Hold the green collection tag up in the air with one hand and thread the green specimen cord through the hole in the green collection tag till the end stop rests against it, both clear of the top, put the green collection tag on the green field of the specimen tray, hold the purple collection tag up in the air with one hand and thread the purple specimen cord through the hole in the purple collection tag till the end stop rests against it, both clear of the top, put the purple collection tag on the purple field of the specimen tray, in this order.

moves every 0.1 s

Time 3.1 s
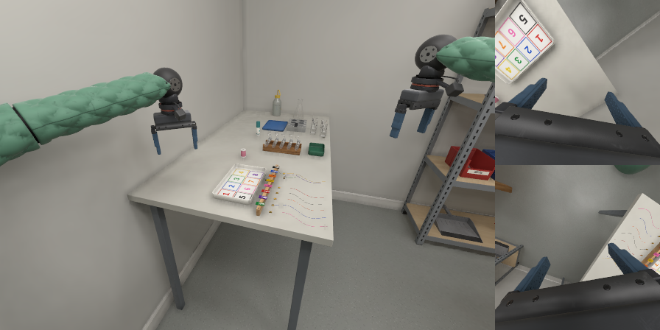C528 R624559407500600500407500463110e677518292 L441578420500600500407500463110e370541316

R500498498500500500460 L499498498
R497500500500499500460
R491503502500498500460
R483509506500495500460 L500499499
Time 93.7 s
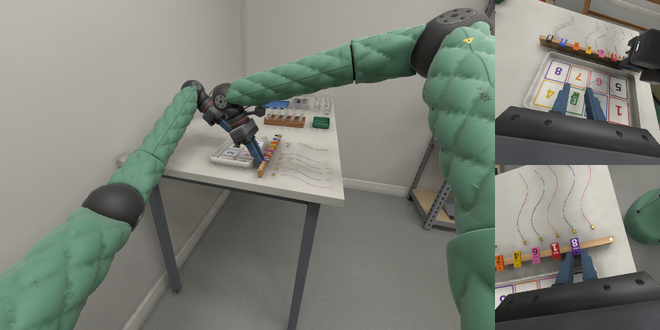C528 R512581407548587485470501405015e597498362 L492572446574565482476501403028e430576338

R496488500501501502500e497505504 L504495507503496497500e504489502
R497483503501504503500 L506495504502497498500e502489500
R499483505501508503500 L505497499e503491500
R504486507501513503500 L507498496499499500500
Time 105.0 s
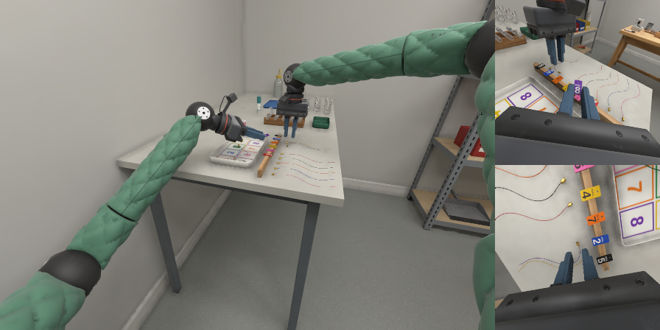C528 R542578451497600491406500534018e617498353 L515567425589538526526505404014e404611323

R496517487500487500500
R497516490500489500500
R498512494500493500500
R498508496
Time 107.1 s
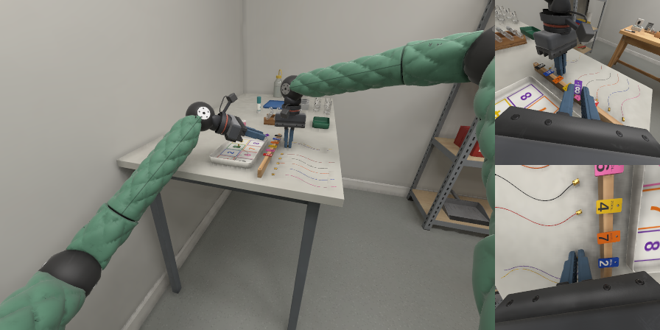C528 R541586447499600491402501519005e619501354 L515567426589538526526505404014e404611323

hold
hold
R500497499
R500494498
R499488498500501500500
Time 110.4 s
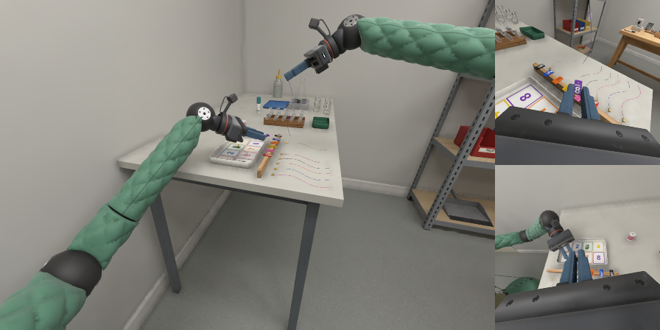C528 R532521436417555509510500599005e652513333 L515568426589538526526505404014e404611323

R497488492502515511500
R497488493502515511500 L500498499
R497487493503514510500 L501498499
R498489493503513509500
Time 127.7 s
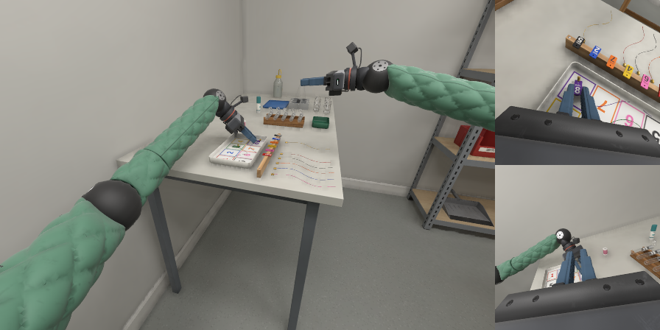C528 R546525440411512544545500589013e671542318 L508583456569572504506500400014e428574338

L500498498
hold
hold
L499498498500500500510
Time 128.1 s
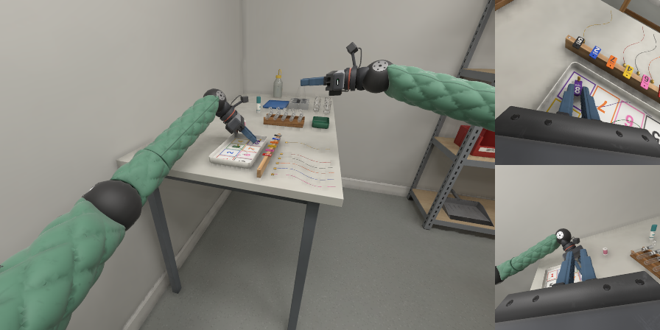C528 R546525440411512544545500589013e671542318 L509583456569572504506500400014e428574338

hold
hold
hold
hold
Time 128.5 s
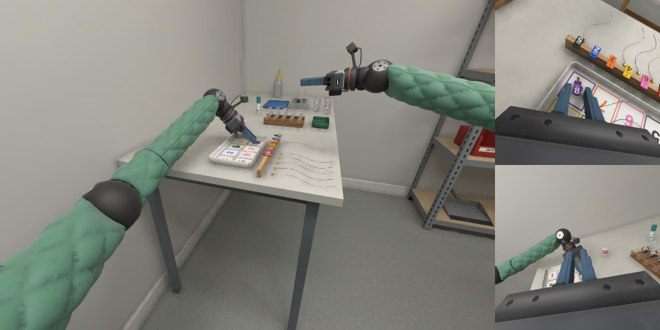C528 R546525440411512544545500589013e672542318 L508583456569572504506500400024e428574338

hold
R499498498499500500537 L500493499
L500486498
L499477497
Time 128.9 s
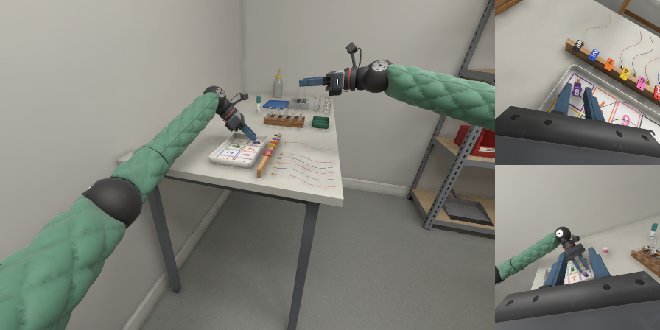C528 R546525440411512544545501589049e671542318 L508580456569572504506500400024e429573338

L495471496501500500526
L487465492
L479465487e487485500
L472464484
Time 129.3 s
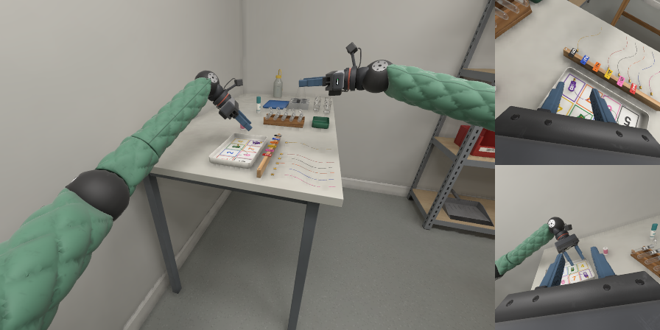C528 R546525440411512544545501589050e671542318 L502566452569572504506501400050e423568338

L471465484500500500500
L476472486
L484481490
L492490495
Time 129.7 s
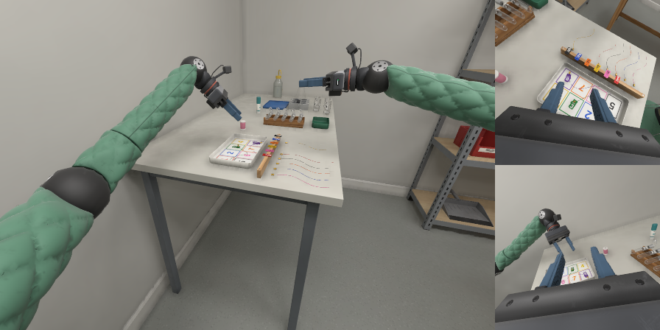C528 R546525440411512544545500589050e672542318 L494557448569572505506501400050e414566336

hold
R500497498 L500498498
hold
hold
R499498498 L499498498
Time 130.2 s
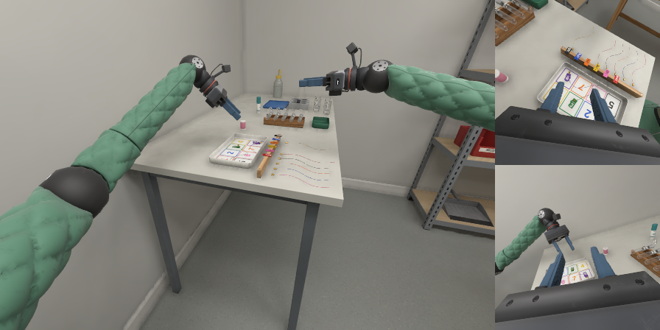C528 R546525440411512544545501589050e672542318 L493556448569572504506500400050e414565336

hold
hold
hold
hold
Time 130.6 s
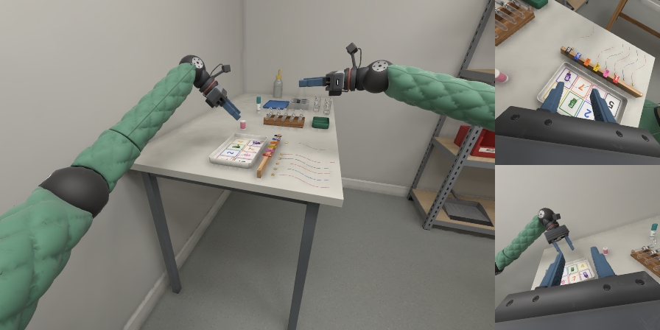C528 R546525440411512544545501589050e672542318 L493556448569572504506500400050e414565336

hold
hold
hold
hold
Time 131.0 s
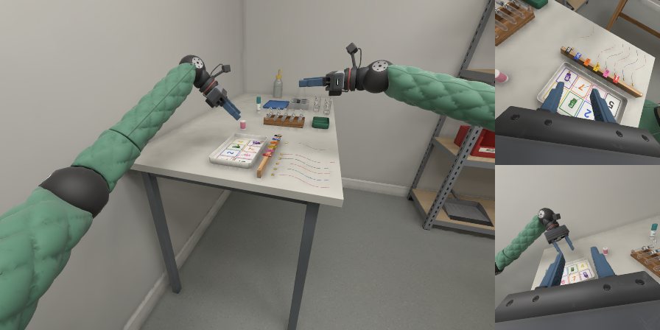C528 R546525440411512544545501589050e672542318 L493556448569572504506500400050e414565336

done
